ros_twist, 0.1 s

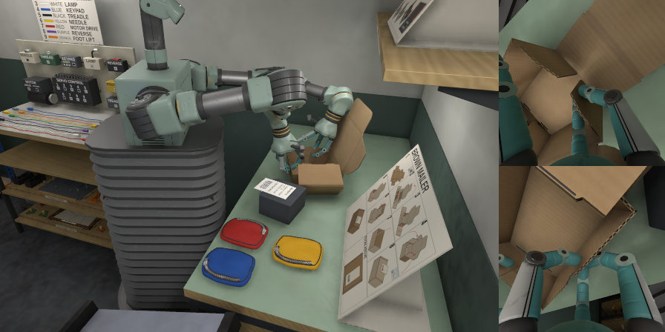R 465 -5 51, 26 1 -97, -96 -8 -26, 1, tips 0 -9 132, 5 6 132, -6 6 131. L 574 122 54, -36 -6 -93, 23 96 -15, 67, tips 0 2 145, 96 -56 129, -3 -11 146. Base. Camera 304 -1028 645, 1 87 -49, 100 -1 1

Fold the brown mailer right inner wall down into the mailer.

right_twist: {linear: {x: 0.024, y: 0.000, z: 0.001}, angular: {x: -0.02, y: 0.17, z: -0.01}}
right_gripper: {position: 0.014}
right_thumb: {thumb_x: 0.000, thumb_y: 0.000, thumb_z: 0.000}
right_index: {index_x: 0.000, index_y: 0.000, index_z: 0.000}
right_middle: {middle_x: 0.000, middle_y: 0.000, middle_z: 0.000}
left_twist: {linear: {x: 0.000, y: 0.000, z: 0.000}, angular: {x: 0.00, y: 0.00, z: 0.00}}
left_gripper: {position: 0.066}
left_thumb: {thumb_x: 0.000, thumb_y: 0.000, thumb_z: 0.000}
left_index: {index_x: 0.000, index_y: 0.000, index_z: 0.000}
left_middle: {middle_x: 0.000, middle_y: 0.000, middle_z: 0.000}
cmd_vel: {linear: {x: 0.000, y: 0.000}, angular: {z: 0.00}}
